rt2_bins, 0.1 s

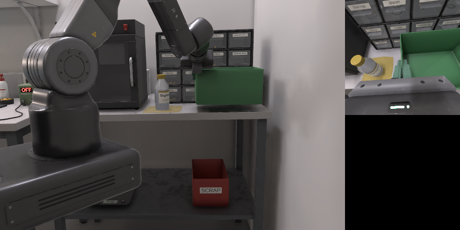R 623 141 869, 53 55 -65, 72 -70 -1, 3. Camera -197 -640 964, 65 73 -21, 74 -67 -3

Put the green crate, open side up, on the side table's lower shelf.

0 128 128 128 128 128 128 255
